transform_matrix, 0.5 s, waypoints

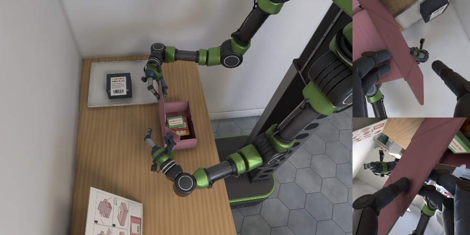R 524 -91 183, -14 93 -34, -71 -33 -62, 9, tips 0 -11 143, 12 24 146, -12 6 143. L 549 105 196, 3 -95 -30, 82 -15 56, 62, tips 0 40 145, 12 -39 147, -12 -38 147. Base. Camera 589 595 1123, -11 -52 -85, -99 14 4
right matrix: 0.687 -0.713 -0.139 0.524 -0.155 -0.331 0.931 -0.091 -0.710 -0.618 -0.338 0.183; gripper: 0.009; thumb: 0.000 -0.011 0.143; index: 0.012 0.024 0.146; middle: -0.012 0.006 0.143
left matrix: 0.578 0.816 0.030 0.549 0.265 -0.153 -0.952 0.105 -0.772 0.558 -0.305 0.196; gripper: 0.062; thumb: 0.000 0.040 0.145; index: 0.012 -0.039 0.147; middle: -0.012 -0.038 0.147
base: 0.000 0.000 0.000

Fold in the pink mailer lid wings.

right matrix: 0.691 -0.709 -0.139 0.524 -0.153 -0.331 0.931 -0.091 -0.706 -0.622 -0.338 0.183; gripper: 0.000; thumb: 0.000 0.005 0.136; index: 0.012 0.004 0.139; middle: -0.012 -0.003 0.139
left matrix: 0.577 0.816 0.031 0.550 0.266 -0.152 -0.952 0.105 -0.772 0.557 -0.305 0.196; middle: -0.012 -0.039 0.146
